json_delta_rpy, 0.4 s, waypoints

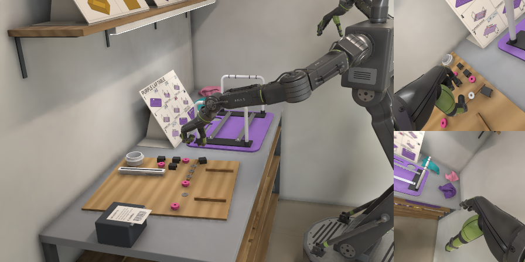R 353 -344 411, -1 0 -100, 100 -1 -1, 96, tips 15 -12 123, 21 106 124, 4 106 125, -13 107 122, -28 104 102. L 483 613 103, 1 0 -100, -97 -24 -1, 18, tips 17 -24 107, 17 -70 108, 6 -44 74, -10 -40 66, -21 -39 60. Base. Camera -486 1720 742, 61 -71 -36, -77 -64 -5

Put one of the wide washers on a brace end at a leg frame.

{"right": {"position": {"x": -0.1, "y": 0.3, "z": 0.1}, "thumb": {"thumb_x": -0.1, "thumb_y": 0.1, "thumb_z": 0.0}, "index": {"index_x": 0.0, "index_y": -0.1, "index_z": 0.0}, "ring": {"ring_x": 0.0, "ring_y": -0.1, "ring_z": 0.0}}, "left": {"position": {"x": -21.4, "y": 49.8, "z": -67.7}, "rotation": {"roll": 0.3, "pitch": 0.1, "yaw": -0.9}, "thumb": {"thumb_x": 0.6, "thumb_y": 0.5, "thumb_z": 0.2}, "index": {"index_x": -0.2, "index_y": 0.7, "index_z": -0.6}, "middle": {"middle_x": -0.8, "middle_y": 0.0, "middle_z": 0.2}, "ring": {"ring_x": 0.0, "ring_y": 0.0, "ring_z": 0.2}, "little": {"little_x": 0.3, "little_y": 0.0, "little_z": 0.5}}, "base": {"forward": 0.1, "left": 0.0, "turn_left": 0.0}}
